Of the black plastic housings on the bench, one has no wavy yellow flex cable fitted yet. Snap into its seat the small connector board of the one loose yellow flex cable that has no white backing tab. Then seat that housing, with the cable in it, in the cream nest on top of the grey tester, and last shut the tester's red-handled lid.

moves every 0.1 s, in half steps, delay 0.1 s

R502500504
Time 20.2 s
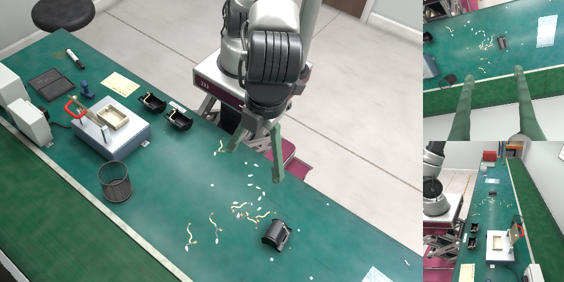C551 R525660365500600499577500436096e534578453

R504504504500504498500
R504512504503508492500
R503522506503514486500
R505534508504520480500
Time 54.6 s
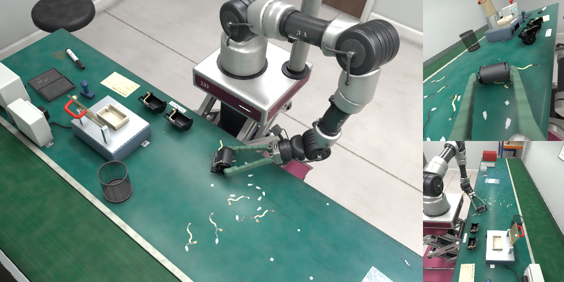C551 R517740425406533501506514599076e592633431

R522502528498516498500
R522502524498516500500
R520502520500514500500
R515502513
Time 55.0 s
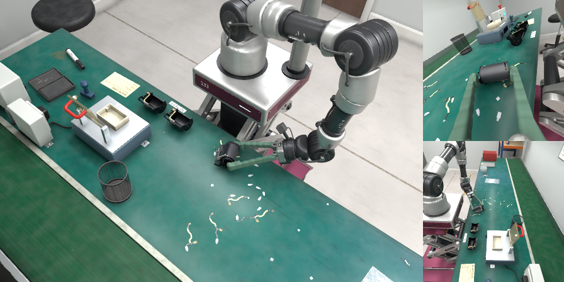C551 R520740430406533510516515598076e591632430

R509502507
hold
hold
hold
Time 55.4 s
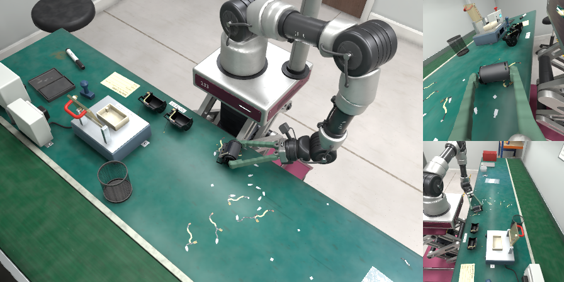C551 R522740431407534513519514597076e590632429

R506502497
R509502493
R514500497498502498500
R520500504
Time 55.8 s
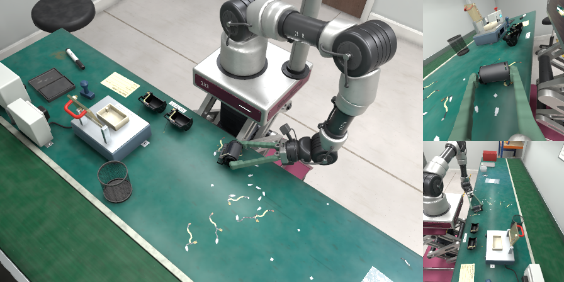C551 R523741431407534514519513597076e590632429

R521500508498502500500
R521500508
R521502508500502500500
R521502508500504500500
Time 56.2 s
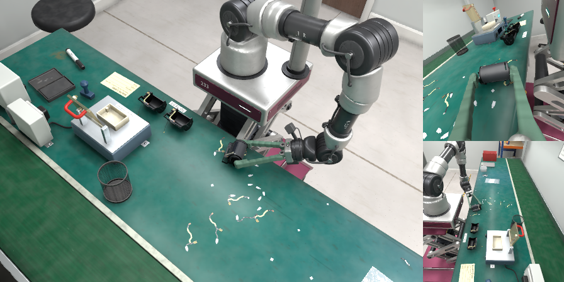C551 R527740432407534514520514597076e591632430

R519502508
R519502508
R519502508498502498500
R517500508
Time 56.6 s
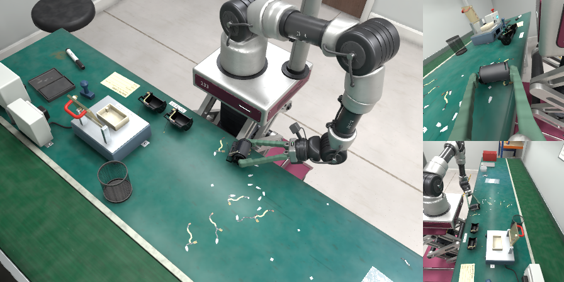C551 R530740433407534516521514597076e592632431

R510494505
R500486504500502500500
R491482507e485488493
R487484511
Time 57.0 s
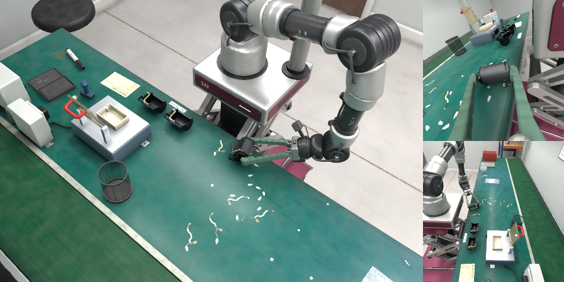C551 R531739434408534516522514596076e592631432

R491490509
hold
hold
R502500502
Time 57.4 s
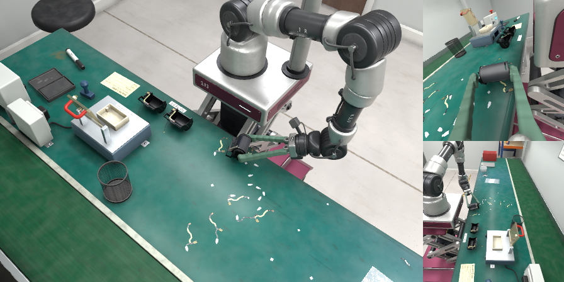C551 R529737435408534517522514596076e592629433

hold
hold
R509502487500494500500
R515504471500488500500
R517504463500484500500
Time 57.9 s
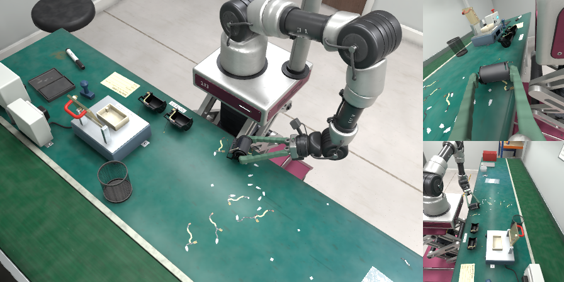C551 R530738433407534514520514597076e593629433

R517506463500484500500
R512512477498490500500
R507514493
R502510500500498500500
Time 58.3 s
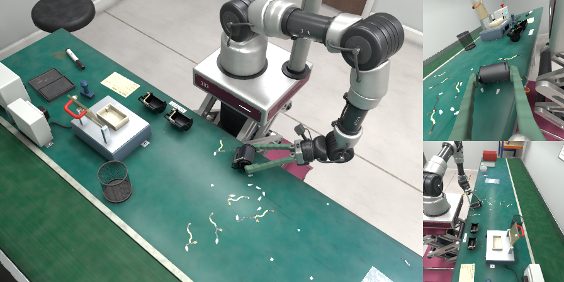C551 R533740426406534506511514598076e595631434

hold
hold
R501500506
R503500510
R503502514
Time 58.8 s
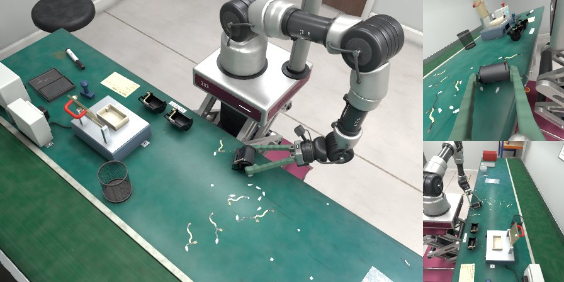C551 R533741426406534505511514598076e596632434

R503500514
R501494512
R499486510
R494480518500504500500
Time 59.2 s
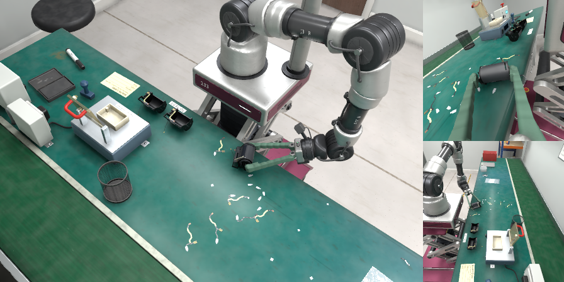C551 R533740429406534505511514598076e596632435

R489480529500508500500
R487484533500508500500
R490488527500506502500
R495494516
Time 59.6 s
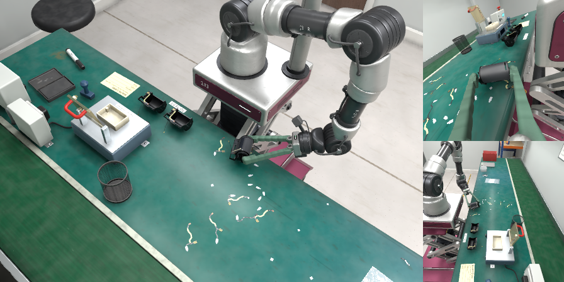C551 R531736434407535509514514598076e595628435

R499498506500502500500
hold
hold
hold
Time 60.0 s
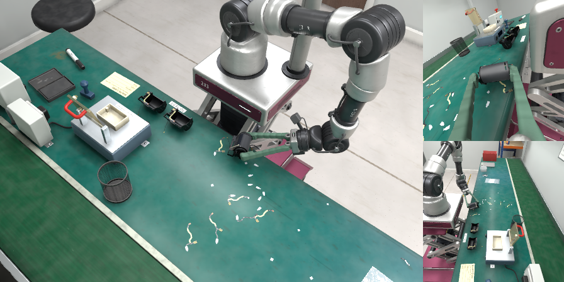C551 R530736435407534510516514598076e594627435

R513486493
R524474482498500500500
R534470473484504501500
R539472465468508503500
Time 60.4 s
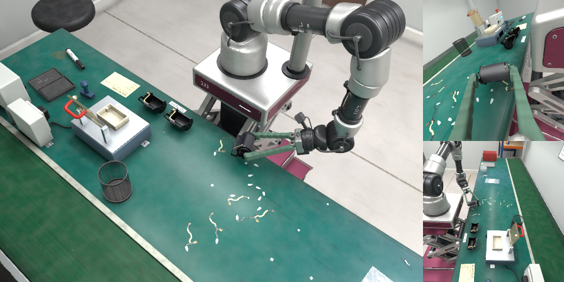C551 R533732433407535510517516597076e594624436

R539476463445514505500
R537482465429516506500
R539486467423518505500
R539490467421518505500e523510518
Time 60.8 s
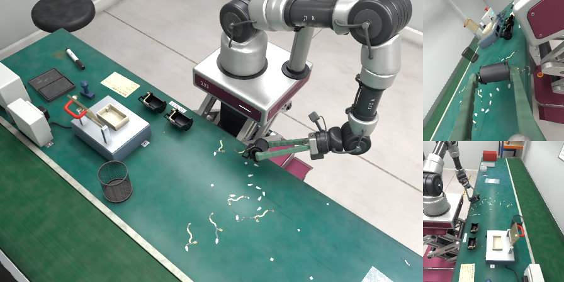C551 R541728424407535505525556579076e598621442

R537490465421518505500e508512501
R537490465421518505500e497514488
R537490467421518505500e495518484
R537494467419518505500e499524484
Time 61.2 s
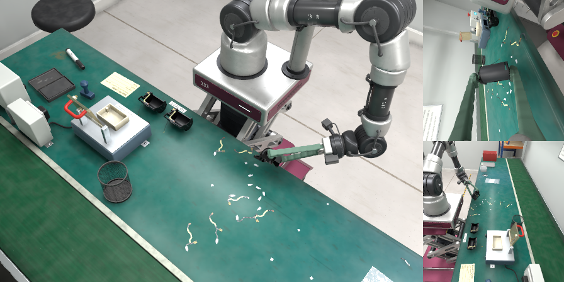C551 R550725416406533499531590530076e603623447

R537498467420518501500e499522484
R537500465420516497500e494518479
R537504465422514493500e492518479
R537508465420514493500e494520481
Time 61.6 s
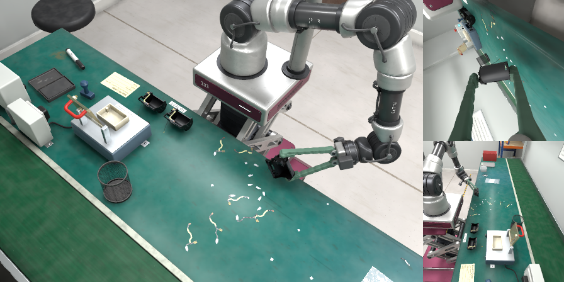C551 R558725409405530493531590469076e604626446

R539508467420514491500e498524482
R539508467420514491500e499526484
R537510465420514491500e500532482
R535510467422514493500e498536480
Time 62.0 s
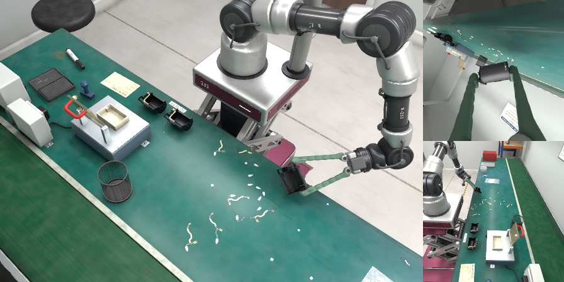C551 R566727401406530485529554421076e606631445

R530510472426514492500e500536482
R526516478434512492500e501540484
R519526484456506496500e501544484
R513534489480502498500e501546484
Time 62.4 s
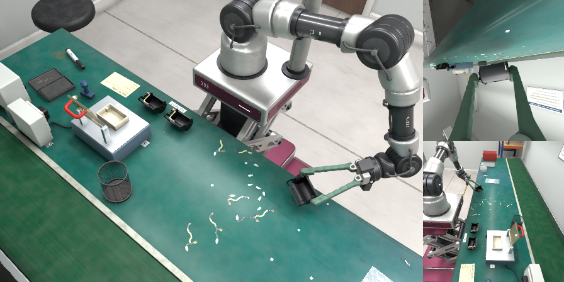C551 R572731395405526481521506402076e608639444

R508532495494500499500e497538484
R504528500
R500522500
R500516500
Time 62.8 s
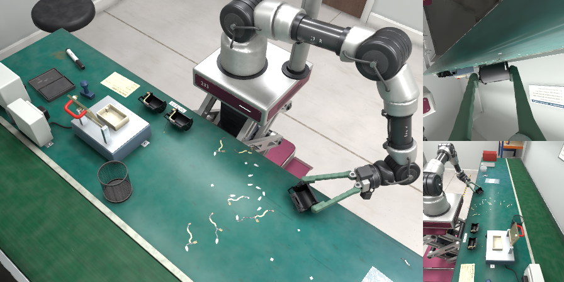C551 R573737394405525480521501402076e610647443

R502508502
R502502502
hold
hold
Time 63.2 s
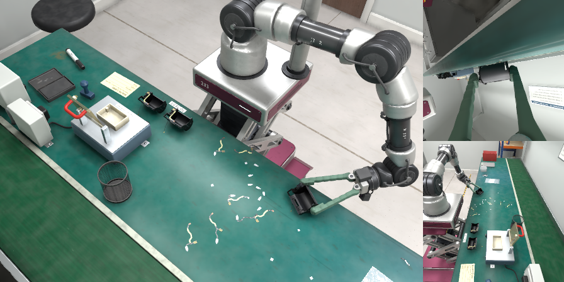C551 R573739393405525480521501402076e610649443

R500500502
R502502502
hold
hold
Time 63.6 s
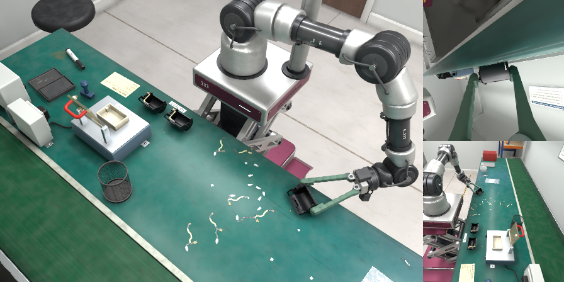C551 R573740393405525480521501402076e610649443

hold
R500500502
R500502502
hold
hold
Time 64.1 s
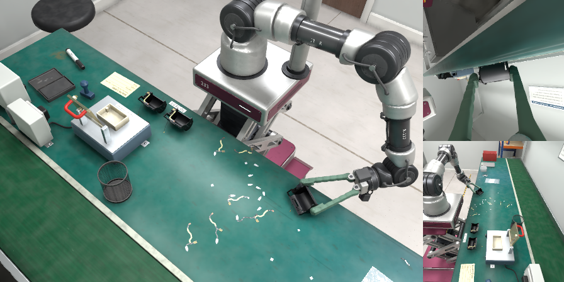C551 R573740394405525480521501402076e610650443

R502500502500500500510
R502500502500500500503
R500500500500500500514
hold
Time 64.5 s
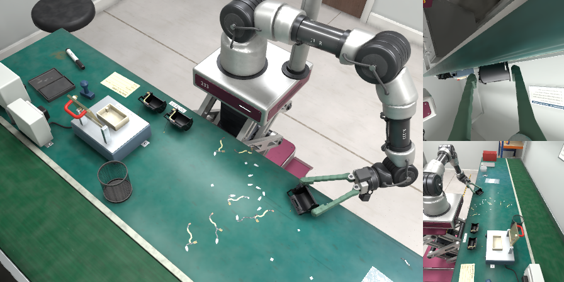C551 R573740394405525479521500402083e610650443

hold
hold
R502498502503500494500
R500496502506500482500
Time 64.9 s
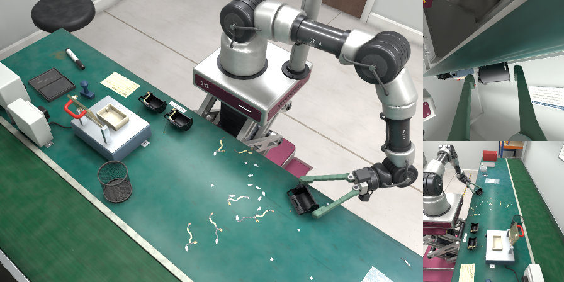C551 R573740393406526479521500402096e610650443

R498492502509498467500
R498490500514496453500
R498490500517496443500
R500488500517496439500
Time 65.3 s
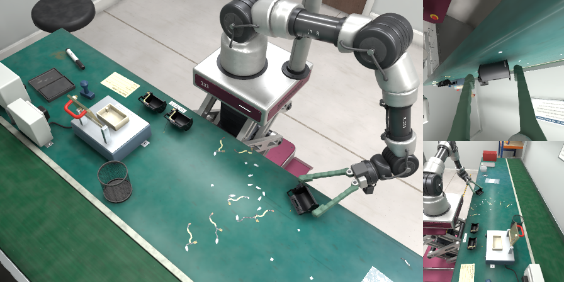C551 R573739393414547480524502403096e603633441

R500488502517496437500
R500488502519494439500
R502486500519494437500
R502486502519496437500e336438464
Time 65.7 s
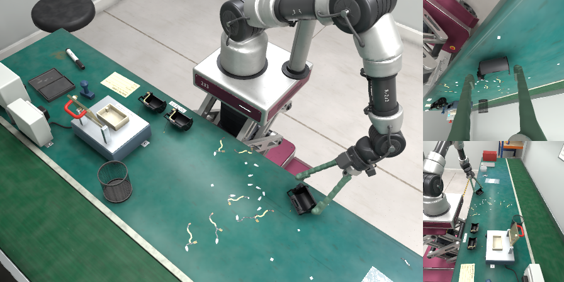C551 R572737393445582486529503404096e581607438

R502486502519496439500
R502484500519496439500
R504486500516496449500e354498469
R502488500511498461500
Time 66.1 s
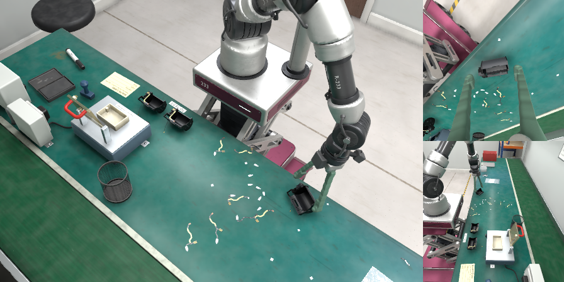C551 R572733393488599497534501406096e549595434

R504494502508498477500
hold
hold
R504500502500500500500
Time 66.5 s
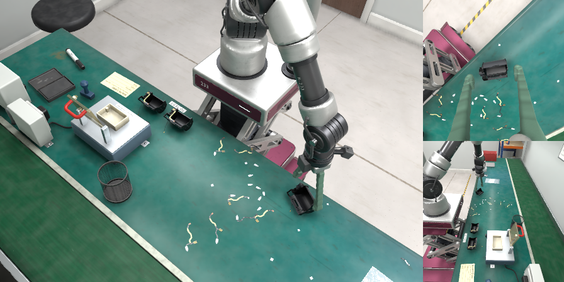C551 R572731393507600503536500407096e535595433

hold
hold
hold
R502500502
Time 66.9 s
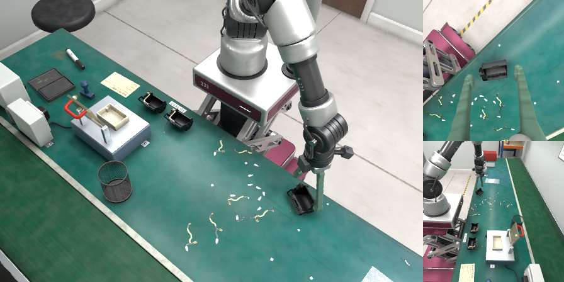C551 R573731393507600503536500407096e535595432

hold
R502502502
hold
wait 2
R502512502500502498500
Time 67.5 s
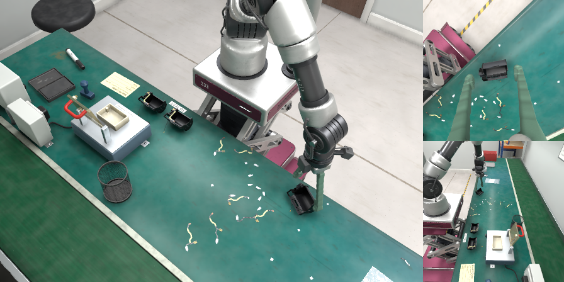C551 R573732393507600503536500407096e535595432

R502524500500504496500
R500530500502504496500
R502528502502504498500
R504526502500502498500
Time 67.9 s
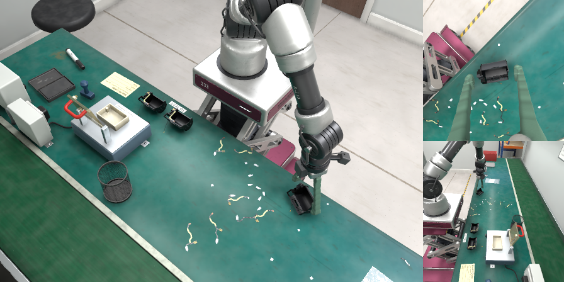C551 R572737393510599504533501406096e534598430

R506522503
R502512502
hold
hold
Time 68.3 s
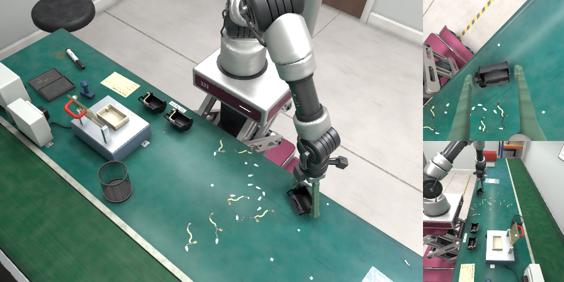C551 R573741393510599504533500406096e535601427

R502500502500500500474
R502500502
hold
hold
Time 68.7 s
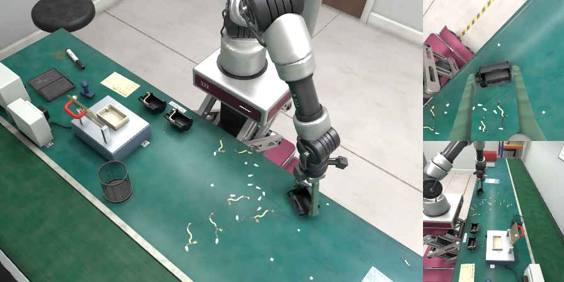C551 R573741393511599504533500406083e535601427

hold
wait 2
R502482504
R500468504497502506500
R497476506496510522500
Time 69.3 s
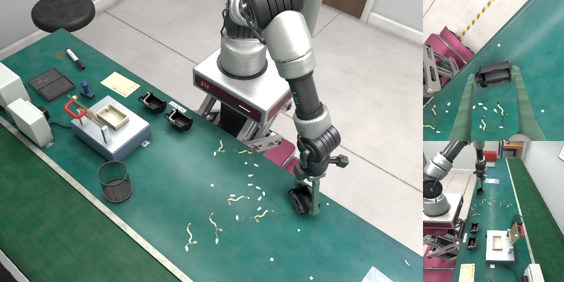C551 R573738393510599504533500405083e535600428

R496492506495518538500
R496498504492522549500e613512512
R494498505489524555500
R492498505489524555500
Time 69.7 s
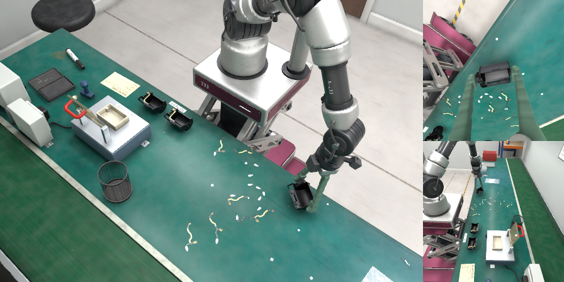C551 R571736394482598500519503402083e553597433

R496500506489522553500
R496500504490518541500
R498502504494512528500
R497508506497506514500
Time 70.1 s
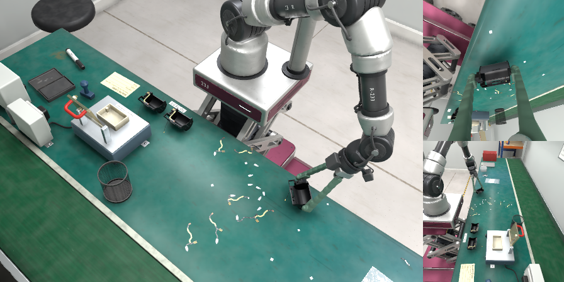C551 R570737394451587499503500400083e577605437

R500514504499502506500
R502516502
R502516502
hold
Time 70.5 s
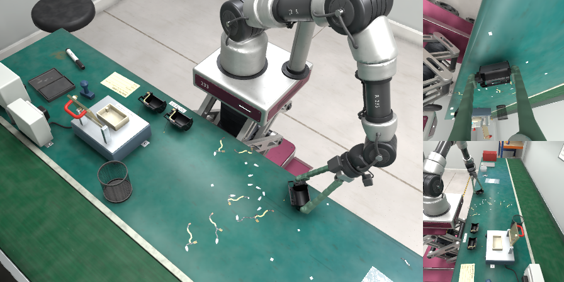C551 R570740395447585500501500400083e582610436

R500502502
hold
hold
R500502502500500500500
R500504502
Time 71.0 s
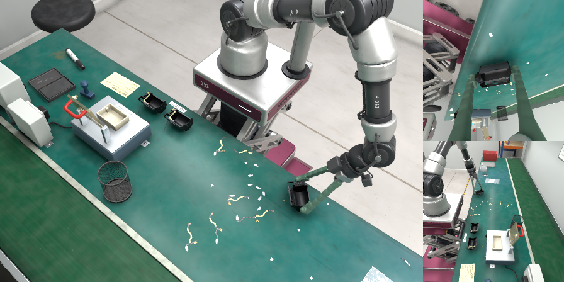C551 R570740395447585499501500400083e582610436

hold
hold
hold
R500502502502500500510
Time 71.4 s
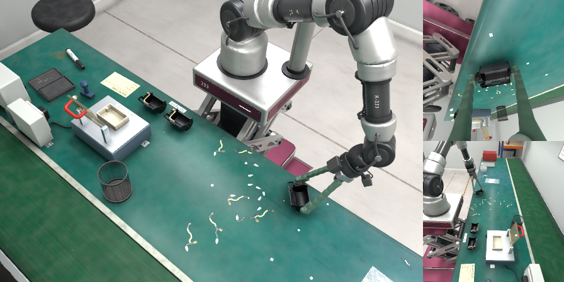C551 R570740395447585499501500400083e582610436

R500502502500500500504
R500502502500500500500
hold
R502498500500500500509
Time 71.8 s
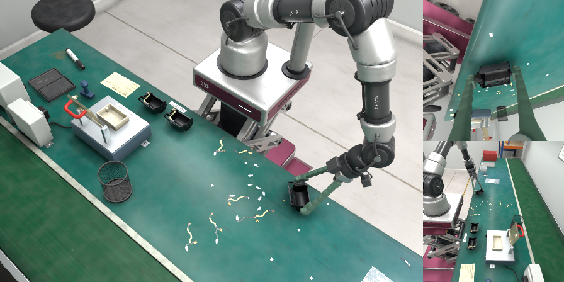C551 R570741395447585499502500400087e582611436

hold
hold
hold
R502498502
R508488503
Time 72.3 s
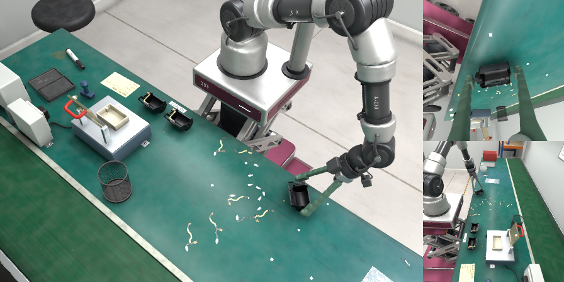C551 R570741395447585499501500400096e582611436

R516476503
R522468502
R522466502
R520468502
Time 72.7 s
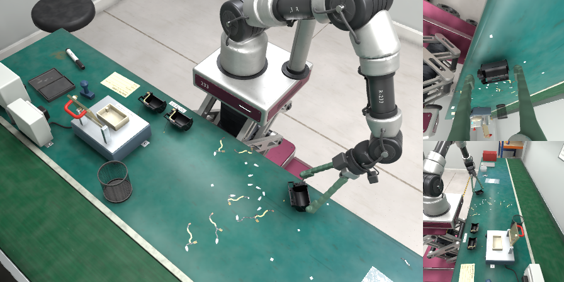C551 R573735395447585499501500400096e582608438

R518474504
R510486503
R504496502
hold
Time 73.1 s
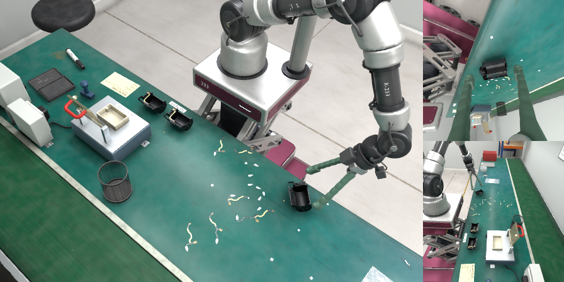C551 R576731395447585499502500400096e582606440

hold
hold
R506492504508486503460
R509482507518470504460e476502480
R513472511530452507460
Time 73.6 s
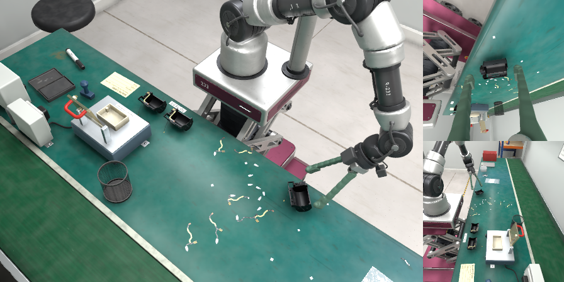C551 R576730395446584499509504401091e582606440

R515466513537438509460
R515468517541432510462
R514470519545430510500
R511476517549430514500
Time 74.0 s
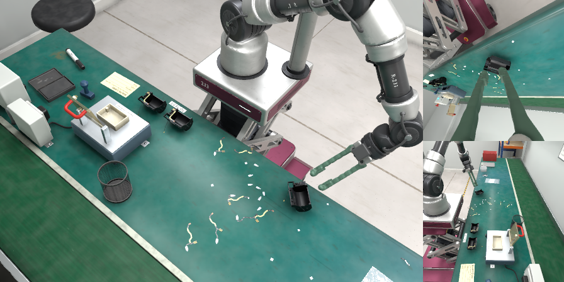C551 R579723398442582496551532420020e579603440

R509480517549432518500
R507484517550434520500
R504488518550436520500
R502490518550434520500
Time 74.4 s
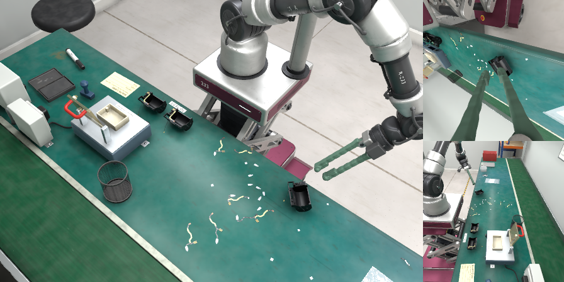C551 R581719402434575494574562472019e579604439

R502492518550434520500
R502494520550434520500e488514481
R502498520550436520500
R498500522554440527500
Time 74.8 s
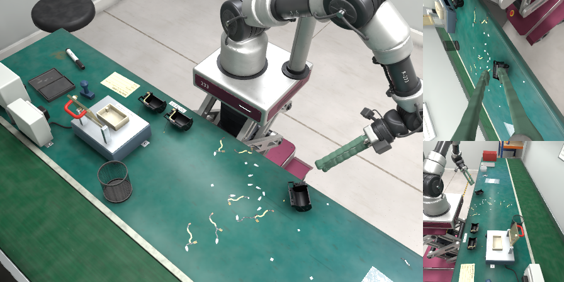C551 R581718406428568486562571534019e580606438

R498502524557444533500
R498506526557446535500
R496508526557446535500
R494508526557448535500
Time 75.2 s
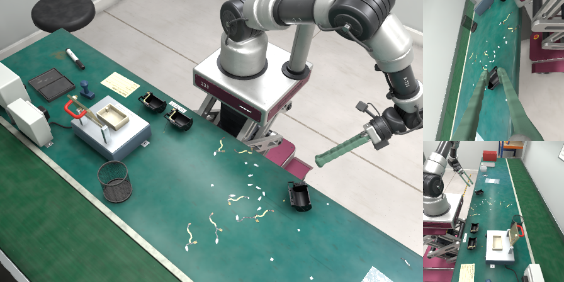C551 R580719411421557480520556581019e584612436

R494510526557448535500
R494512524557448535500
R492514525557450535500
R487518529559454539500
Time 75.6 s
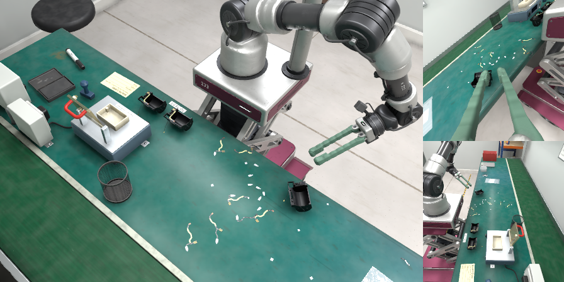C551 R578721416417546470474516595019e589619435

R483522533558458545500e506552474
R479526534558462547500e515554483
R477528534558464549500e530548503
R477530534560464551500e535546511
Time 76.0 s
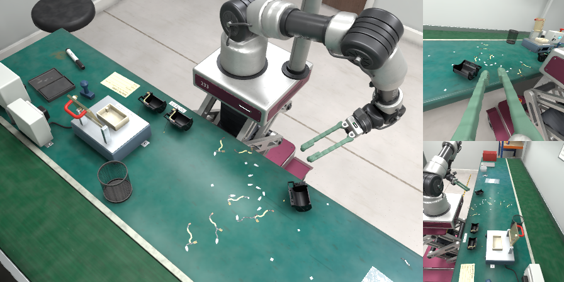C551 R574727423414533461450462577019e594630434

R477530534560464549500e535540517
R475528532558464547500e525544510
R471528532554466547500e527542514
R465532535546472546500e529552517
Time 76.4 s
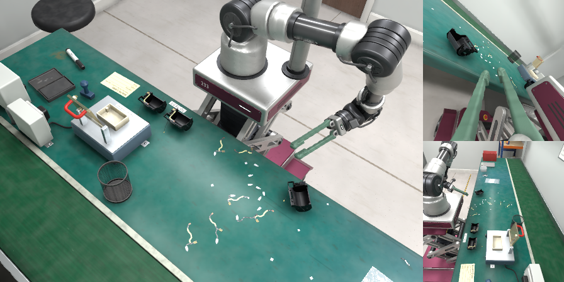C551 R568733430417521448457417536019e605640439

R458536541538476543500e521570508
R452538542535478541500e507580491
R450536540533480539500e494586479
R455528534522488526500
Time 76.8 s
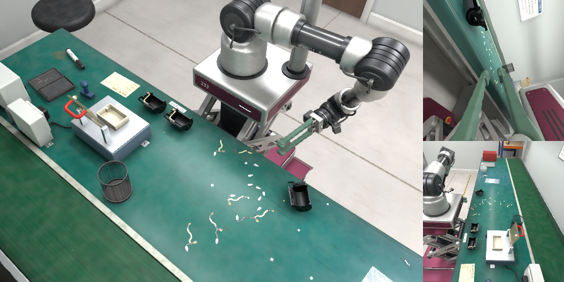C551 R558741438423511437484401503019e612656444

R464516527511494513500
R468510523
R472506518
R483502511
